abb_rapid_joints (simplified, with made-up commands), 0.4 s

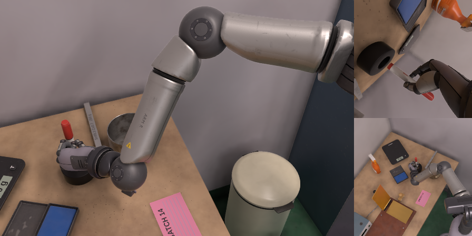R joints 100 53 33 84 -157 -78 57, 503 -513 869, -24 -92 -30, 97 -25 0, 5, tips 13 28 104, 13 52 105, 6 38 53, -8 36 47. Torso joints 769. Camera 615 81 1525, -39 -58 -72, -83 55 0
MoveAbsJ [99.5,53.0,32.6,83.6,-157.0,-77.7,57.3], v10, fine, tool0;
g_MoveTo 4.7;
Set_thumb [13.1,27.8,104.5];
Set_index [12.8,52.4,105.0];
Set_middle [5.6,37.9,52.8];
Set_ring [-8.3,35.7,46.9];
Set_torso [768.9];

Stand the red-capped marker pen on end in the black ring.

MoveAbsJ [96.9,51.0,31.9,81.1,-156.3,-76.6,59.8], v30, fine, tool0;
g_MoveTo 0.0;
Set_thumb [13.8,36.8,101.6];
Set_index [14.0,44.3,102.5];
Set_ring [-8.2,35.7,46.9];
